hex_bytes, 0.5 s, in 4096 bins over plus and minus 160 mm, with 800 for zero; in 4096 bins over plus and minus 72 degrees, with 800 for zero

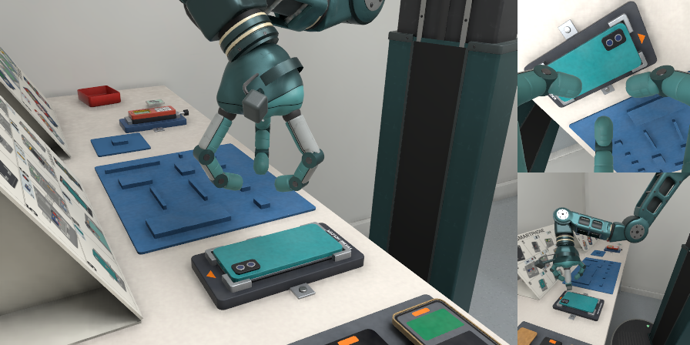R 1 242 520, -1 100 0, -84 -1 55, 44, tips 0 -30 137, 26 15 137, -26 15 137. Base. Camera 369, 0 40 92, 100 0 0

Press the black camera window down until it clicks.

79D7FA750800800800B30800800800800800800800800800800800800
